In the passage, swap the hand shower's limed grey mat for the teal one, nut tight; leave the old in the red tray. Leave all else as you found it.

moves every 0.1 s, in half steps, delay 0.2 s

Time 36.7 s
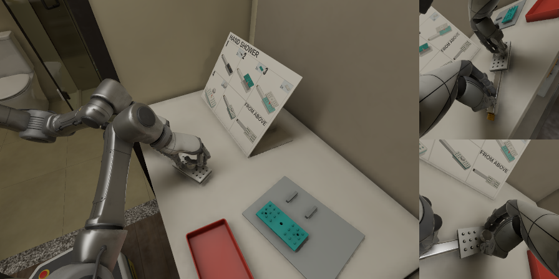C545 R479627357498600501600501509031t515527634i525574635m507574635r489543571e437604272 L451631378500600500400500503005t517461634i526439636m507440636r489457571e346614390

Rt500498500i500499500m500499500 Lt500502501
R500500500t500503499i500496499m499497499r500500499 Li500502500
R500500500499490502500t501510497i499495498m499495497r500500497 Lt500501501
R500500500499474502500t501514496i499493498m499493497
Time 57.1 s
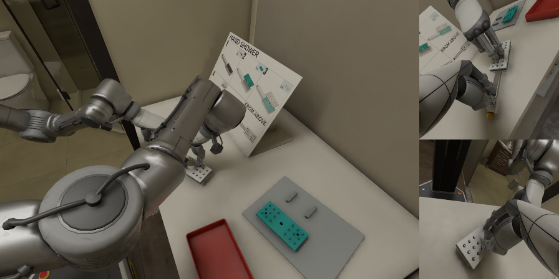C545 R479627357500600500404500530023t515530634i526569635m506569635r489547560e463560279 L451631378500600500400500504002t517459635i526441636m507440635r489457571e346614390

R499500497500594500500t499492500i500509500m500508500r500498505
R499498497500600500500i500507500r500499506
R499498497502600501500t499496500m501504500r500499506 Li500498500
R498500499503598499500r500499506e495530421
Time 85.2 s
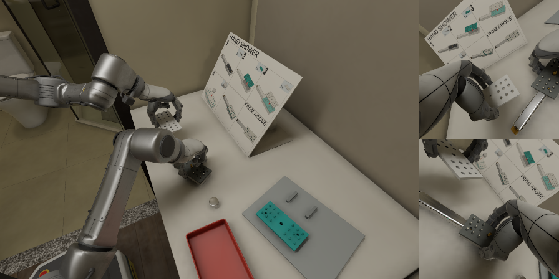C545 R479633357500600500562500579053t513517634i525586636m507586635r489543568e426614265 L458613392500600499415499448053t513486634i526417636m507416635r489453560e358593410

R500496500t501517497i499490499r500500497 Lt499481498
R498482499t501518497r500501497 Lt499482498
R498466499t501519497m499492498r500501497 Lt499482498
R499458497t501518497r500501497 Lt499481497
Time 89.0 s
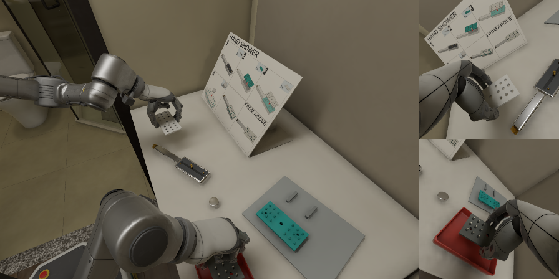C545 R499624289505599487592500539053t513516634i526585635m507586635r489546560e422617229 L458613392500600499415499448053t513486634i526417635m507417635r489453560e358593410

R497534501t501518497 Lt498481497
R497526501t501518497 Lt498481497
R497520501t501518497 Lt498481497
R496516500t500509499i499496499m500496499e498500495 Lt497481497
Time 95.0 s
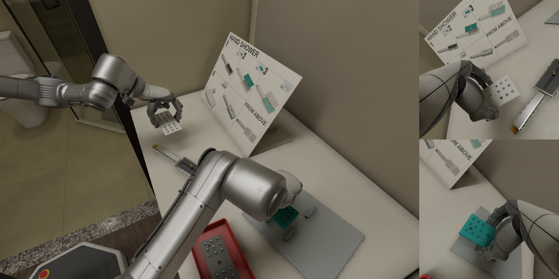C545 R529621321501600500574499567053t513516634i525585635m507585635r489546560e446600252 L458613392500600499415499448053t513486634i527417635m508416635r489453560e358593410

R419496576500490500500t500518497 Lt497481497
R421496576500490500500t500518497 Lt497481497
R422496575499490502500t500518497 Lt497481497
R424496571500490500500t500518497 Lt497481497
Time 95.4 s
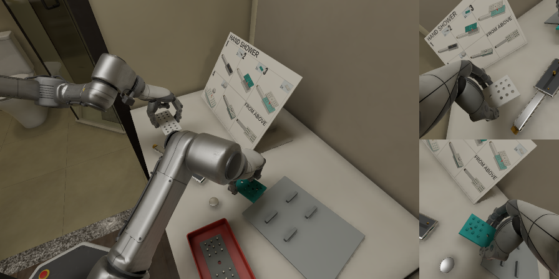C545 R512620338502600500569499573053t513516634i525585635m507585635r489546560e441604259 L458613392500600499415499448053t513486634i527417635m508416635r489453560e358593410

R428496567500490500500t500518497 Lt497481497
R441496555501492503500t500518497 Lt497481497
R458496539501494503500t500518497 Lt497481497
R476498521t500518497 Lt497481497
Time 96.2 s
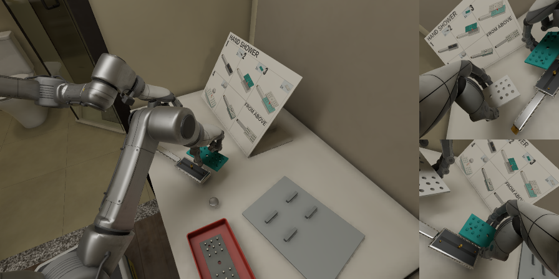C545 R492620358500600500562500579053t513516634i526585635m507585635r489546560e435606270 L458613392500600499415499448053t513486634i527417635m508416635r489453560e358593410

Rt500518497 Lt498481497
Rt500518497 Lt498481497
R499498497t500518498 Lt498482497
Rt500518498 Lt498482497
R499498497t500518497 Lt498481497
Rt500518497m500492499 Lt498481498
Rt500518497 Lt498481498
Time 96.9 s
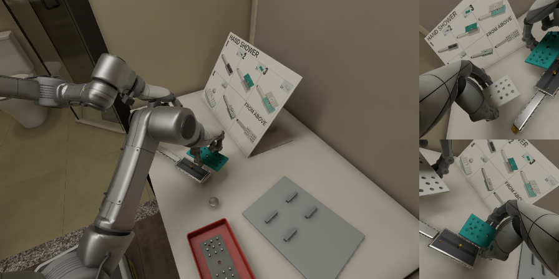C545 R492620358500600500562500579053t513516634i526585635m507585635r489546560e435606270 L458613392500600499415499448053t513486634i527417635m508416635r489453560e358593410

R494500499t500518497 Lt498481498
R477504497t500518497 Lt498481497
R459510497t500518497 Lt498481497
R445514494501502498500t500518497m499491498 Lt498481497
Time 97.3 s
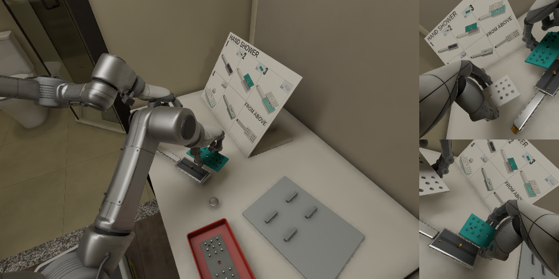C545 R491620358500600500562500579053t513516634i526585635m507585636r489546560e434607269 L458613392500600499415499448053t513486634i527417635m508416635r489453560e358593410

R444518496t500518497e479520485 Lt498481497
R459522497t500518497e491510482 Lt498481497
R481526497t500518497m500491498e504502484 Lt498481497
R494524499t500518497i499491499e504500488 Lt499481497
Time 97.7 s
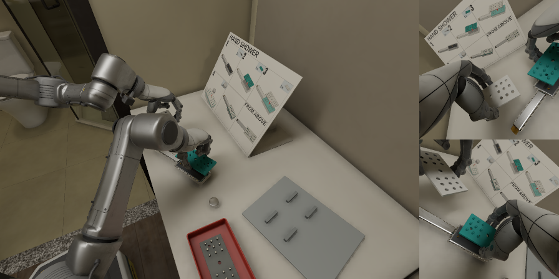C545 R481624357501600500563499578053t513516634i526585635m507585636r489546560e429612266 L458613392500600499415499448053t513486634i527417635m508416635r489453560e358593410

R498522499t500518497e500500496 Lt499481497
R498518499500500500500t500518497 Lt499482497
R497522496t500519497i499492499 Lt499482497
R499522497t500519497 Lt499481498i498509499
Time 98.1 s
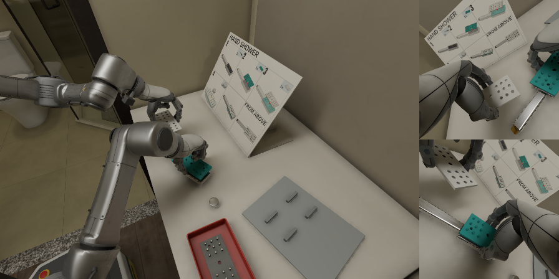C545 R479629357501600500563499578053t513515634i526584635m507585635r489546560e429612263 L458613392500600499415499448053t513486634i527417635m508416635r489453560e358592410

R498516499t500513498i499494499m500494499 Lt499481498
R498508499t500504500i500498500m500498500 Lt499481498
R498500499500502500500t500499500i500501500m500501500 Lt499481497
Lt499481497
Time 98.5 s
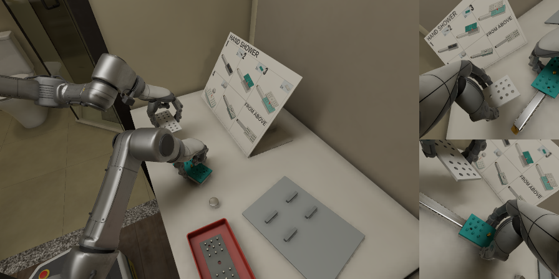C545 R479633357501600500563499578053t513515634i526584635m507585635r489546560e428613263 L458613392500600499415499448053t513486634i526417636m508416635r489453560e358593410

Rt500499500i500501500m500501500 Lt499481497
Ri500501500m500501500 Lt499482497
Rt500497500i500503500m500503500 Lt499482497
Rt499493500i500507500m500507500r500499504 Lt499482497
Ri500508500m500507500r500497507 Lt499481498
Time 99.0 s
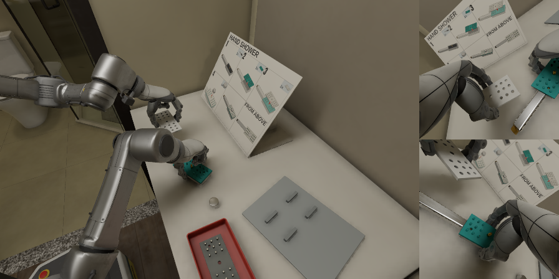C545 R479634357501600500563500577058t512513634i526587635m507588635r489546560e428613263 L458613392500600499415499448053t513486634i526417636m508416635r489453560e358593410

Rt499496500r500497507 Lt499481498
R498492499t500499500i500502500r500499506 Lt499482498
R498476499r500500504 Lt499481497
R500458496t500501500r500500503 Lt499481497
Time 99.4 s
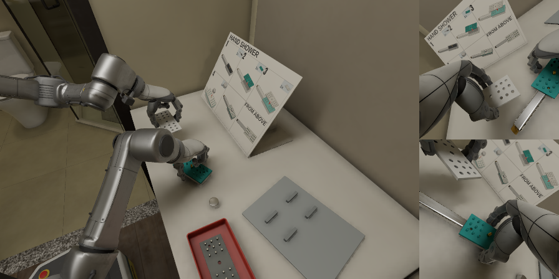C545 R479633357501600500563500577072t511507634i526595635m507594635r489543569e428613263 L458613392500600499415499448053t513486634i526417636m508416635r489453560e358593410

R505448489500498500500r500500502 Lt499481497
R514452478500494500500t500503500i500497500m499497500 L503498495501498498500t499482497
R533468456500484500500i500499500m499499500 L514502480501492498500t499482497
R550484436500476500500t500507500i500497500m500497499r500500499 L528508463502484501500t499482497
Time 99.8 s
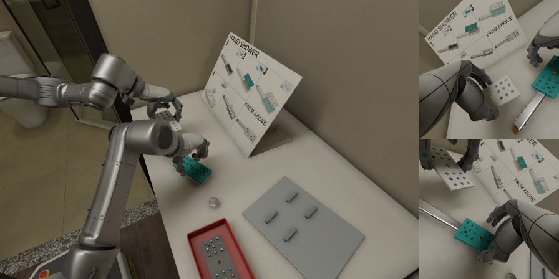C545 R481624355501600500562499579070t512508634i526594635m507594635r489544571e432611263 L458613392500600499415500447053t513486634i526417636m508416635r489453560e358593409

R560494421500474500500t500502500m500498500r500500501 L546512445502476501500t499481498
R563498415499474502500t501504500i500495500m500495500 L554516433500470500500t499482498
R559498423499474502500t501504500i500495500m500495500r500500501 L556516430500468500500t499482498
R551498434502478501500i500495500m500495500 L550516436500470500500t499481497e569478439
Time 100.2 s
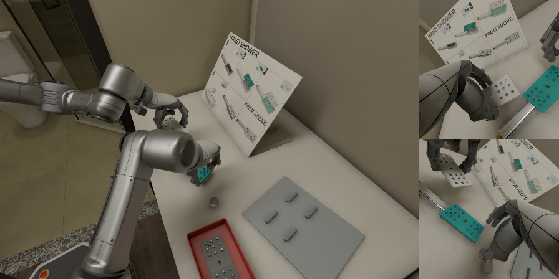C545 R495622337501600499544500590060t512513634i526589635m507589635r489544572e439606249 L469617379500600499427499431053t513486634i526417636m508416635r489453560e370594397

R538498452502484501500t501504500i500495500m500495500 L537510454501478498500t499481497e555466467
R523498469500488500500t501504500i500495500m500495500 L523504473501486498500t499481497e537470485
R508496488 L506500488t499482498m499508499e519482494
Rt500504500r500500499 L499498497501498498500t499482498
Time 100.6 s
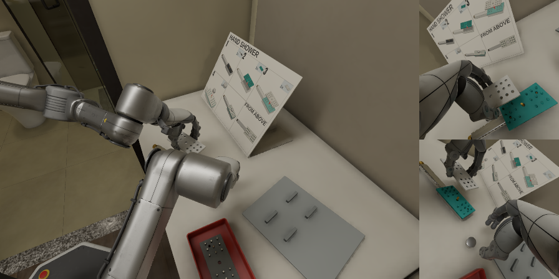C545 R503622327501600500533499595049t513518634i526583635m507583635r489544572e444601240 L477619370500600499438499421053t513486634i526417636m508416635r489453560e382589388

Rt500499500 Lt499482497
Rt500499500i500499500 Lt499481497i500509498
Rt500500501 Lt499481497
Rt500501500 Lt499482498m500509498
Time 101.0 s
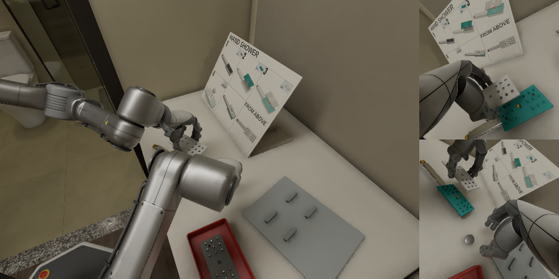C545 R503622328501600500533499595047t513519634i526582635m507582635r489544571e444601239 L477619370500600500439500421053t513486634i526417636m507416635r489453560e382588388

Lt499482498
Lt499482498
Lt499481497
R496498500 Lt499481497
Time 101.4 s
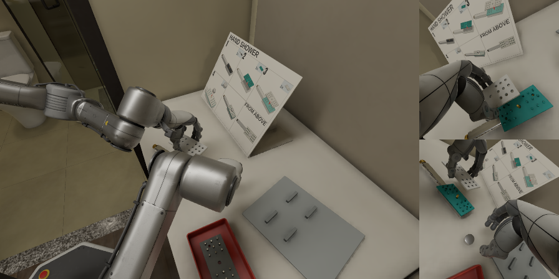C545 R502622327501600500533500594046t513520634i526581635m507582635r489544571e444601239 L477619370500600500439500421053t513486634i526417635m508416635r489453560e382588388

Lt499481497
R497498501 Lt499481498
L498502490t499481498
L504508475502498501500t499481498
L507514459t499481497
L511518447504498502500t499481497
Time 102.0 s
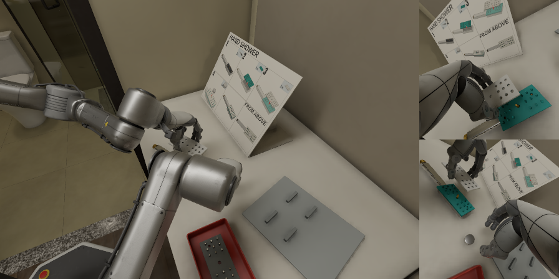C545 R502622328501600500533500594046t513520634i526581635m507582635r489544571e444601239 L477621367500600500439500421053t513486634i526417635m508416635r489453560e383588386

L507520454t499481497
L504518471502498501500t499481497
L500520487t499481497
L498522495t499481498
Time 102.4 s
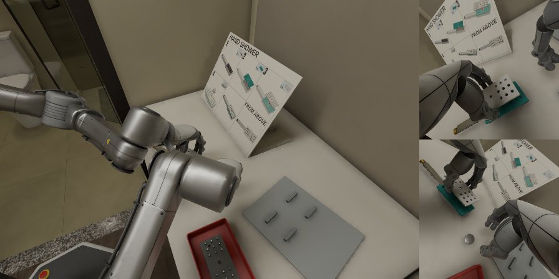C545 R503622327501600500533500594046t513520634i526581635m507582635r489544571e444601239 L479625358499600502440501420053t513486634i527417635m508416635r489453560e386589378

L496520498t499481498
L497518501t499481498
L497516501t500481497
L497514501t500483498i499508499m499508498e501498503
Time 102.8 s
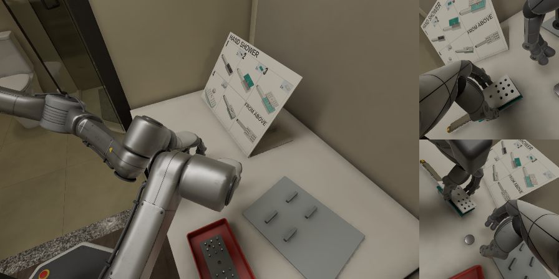C545 R502622328501600500533500594046t513520634i526581635m507582635r489544571e444601239 L480630357498600502440501420053t513486634i526417635m508417635r489453560e386591376

L497510501t500492499i499503500m500503499
Lt500501500i500499500m501500500
Lm500499500
Lt500501500m500499500
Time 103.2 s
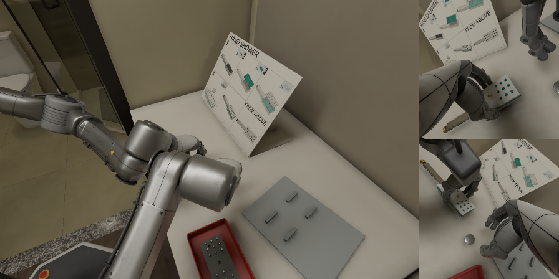C545 R502622328501600500533500594046t513520634i526581635m507582635r489544571e444601239 L480632357499600502440501420054t512487634i526417635m508416635r489453560e386591377

Li500499500m500499500
Lt500501500i500498500m500498500
Lt499505500i500493500m500494500r500501502
Lt499508500i500491500m499490500r500502505
Lt499505500i499492500m499492500r500503507
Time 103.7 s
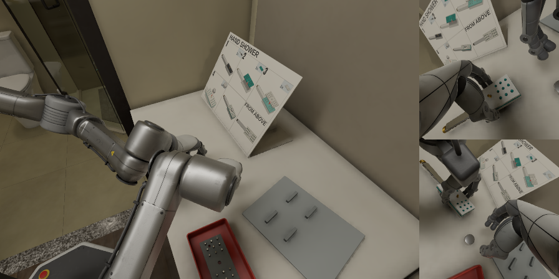C545 R502622328501600500533500594046t513520634i526581635m507582635r489544571e444601239 L480632357499600502440501420061t512490634i526413635m508413635r489453561e386591377

Lt500501500r500502507
R488506501 L497484501t500498500m500499500r500501505
R479516501 L496464500t500500499i500501500m500501500r500500504
R473526500499500502500 L492454503500504500500t500501500m500501500
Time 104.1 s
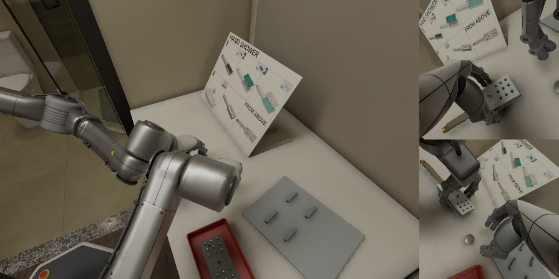C545 R502623328501600500533500594046t513520634i526581635m507582635r489544571e444602239 L480631357499600502440501420073t511494634i526405635m507405635r489456569e386591377

R470532498i500499500 L487454509500508500500t500496500i500504500m500503500r500500501
R475534501t500501500 L480466512498514499500t500497500m500502500
R486532502t500506500i500497500m500497500r500500499 L473482518498524499500t501495500i500504500m500505500
R495528502t500502500i500498500m500498500r500500501 L469492522499532502500t501496500i500506500m500505500
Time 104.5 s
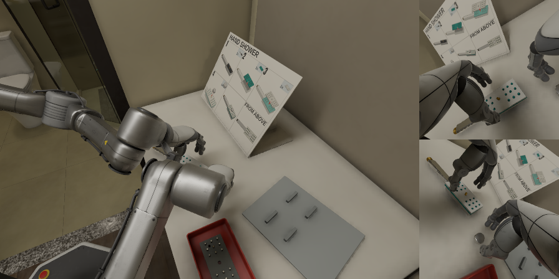C545 R497630327500600500533500594045t514520634i526581635m507582635r489544571e439606238 L477623359499600502435501424067t512492634i526409635m507408635r489456571e385589382

R497524501t501504500i500495500m500495500r500500501 L467496526499534502500t501495500i500506500m500505500
R498514499t501505500i500493500m500493500 L464498527498534499500t501493500i500505500m500505500e458500561
R496504498t501509500i500490500m500491500 L462500526498532499500t501491500i500505500m500506500
Rt502510500i500495500m500490500 L461498528497534501500t502489500i500507500m500508500
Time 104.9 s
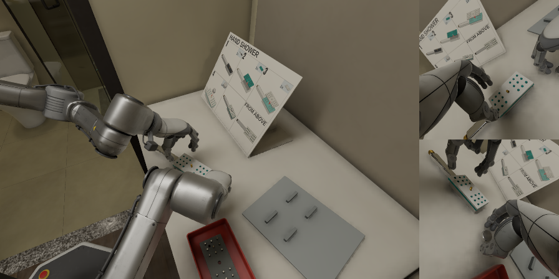C545 R496636327500600500533500595032t515526634i526574635m507575635r489544572e437607237 L470622365500600502417501444054t513485634i526416635m507414635r489456571e376591394

Rt501503500i500495500m500495500 L461498525497534501500t502490500i500505500m500505500
Rt500503500i500497500m500496500 L462498526498534499500t502490500i500506500m500506500
Rt500503499m500499499r500500499 L462500526498534499500t501492500i500507500m500506500
Rt501509497i499496498m500497498r500500497 L461498528497534501500t501491500i500510500m500508500
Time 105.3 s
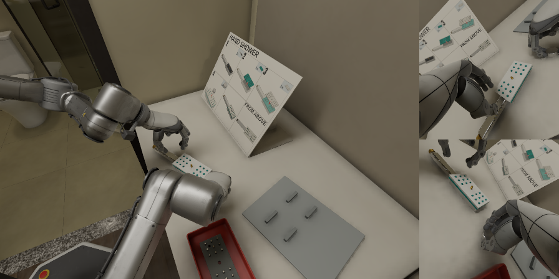C545 R496636327500600500533500594022t515531634i526569636m507569636r489544572e437607237 L463622370500600501406501465036t515474634i526422635m507421635r489456571e365591406

Rt501513496i499495498m500495497 L464498527497532501500t500497500i500511500m500509500
Rt500508498i499496499m500496499r500500497 L465498525497532501500t501496500i500511500m500510500
Rt500508498i499495499r500500497 L468498524498530499500i500504500m500505500e460476543
Rt500508498r500500497 L474498520498524499500t500497500i500504500m500506500
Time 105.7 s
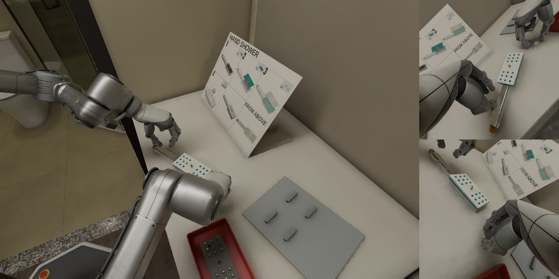C545 R496636327500600500533500594019t516533633i526569635m507568635r489544568e437607237 L455622375500600500401500489017t516467634i526435635m507432636r489456571e354588416

Rt500508498r500500497 L482498513499516502500t500497500i500503500m500505500
Rt500508498m500496498r500501497 L489498508499508502500t501496500m500505500
Rt500508498r500501497 Lt501496500i500502500
Rt500508498r500501497 Lt501496500
